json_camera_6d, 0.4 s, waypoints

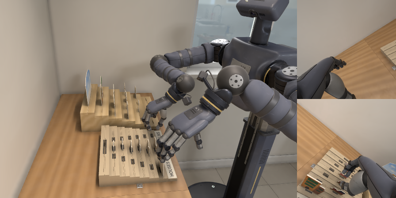R 21 116 947, -12 89 44, -98 -4 -18, 19, tips 15 30 124, 24 64 125, 6 64 125, -10 40 64, -22 39 58. L 84 133 609, -6 89 45, 95 -9 30, 96, tips 15 12 123, 21 -106 124, 4 -106 125, -13 -107 122, -28 -104 102. Base. Camera 1549, 6 -89 -45
{"right": {"position": [0.021, 0.116, 0.947], "rotation": [0.143, 0.453, -0.880, -0.983, -0.041, -0.181], "gripper": 0.019, "thumb": [0.015, 0.030, 0.124], "index": [0.024, 0.064, 0.125], "middle": [0.006, 0.064, 0.125], "ring": [-0.010, 0.040, 0.064], "little": [-0.022, 0.039, 0.058]}, "left": {"position": [0.084, 0.133, 0.609], "rotation": [-0.307, -0.443, 0.843, 0.950, -0.091, 0.298], "gripper": 0.096, "thumb": [0.015, 0.012, 0.123], "index": [0.021, -0.106, 0.124], "middle": [0.004, -0.106, 0.125], "ring": [-0.013, -0.107, 0.122], "little": [-0.028, -0.104, 0.102]}, "base": [0.000, 0.000, 0.000]}

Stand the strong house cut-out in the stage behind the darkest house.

{"right": {"position": [-0.068, 0.027, 1.033], "rotation": [0.150, 0.451, -0.880, -0.984, -0.022, -0.179], "gripper": 0.020, "thumb": [0.015, 0.030, 0.124], "index": [0.024, 0.064, 0.125], "middle": [0.006, 0.064, 0.125], "ring": [-0.010, 0.040, 0.066], "little": [-0.021, 0.039, 0.059]}, "left": {"position": [0.084, 0.133, 0.609], "rotation": [-0.307, -0.442, 0.843, 0.950, -0.091, 0.298], "gripper": 0.096, "thumb": [0.015, 0.012, 0.123], "index": [0.021, -0.106, 0.124], "middle": [0.004, -0.106, 0.125], "ring": [-0.013, -0.107, 0.122], "little": [-0.028, -0.104, 0.102]}, "base": [0.000, 0.000, -0.001]}
